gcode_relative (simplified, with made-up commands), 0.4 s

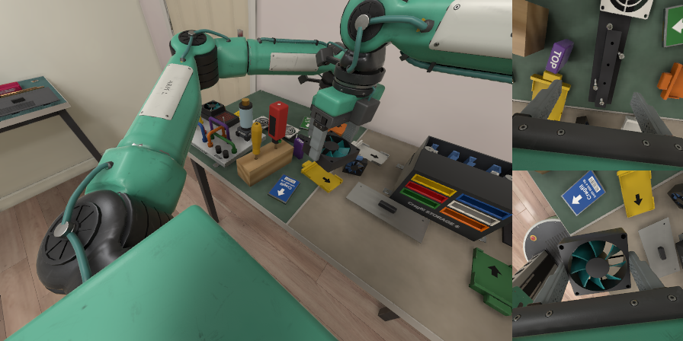R 446 152 230, 0 0 -100, 95 -30 0, 79. L 685 281 111, 0 0 -100, 100 -2 0, 96. Base. Camera 115 57 474, 51 48 -72, 68 -73 0

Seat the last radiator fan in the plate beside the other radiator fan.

T1 G91 G1 X3.3 Y6.1 Z30.3 A-0.1 B0.1 C13.8 S73.7
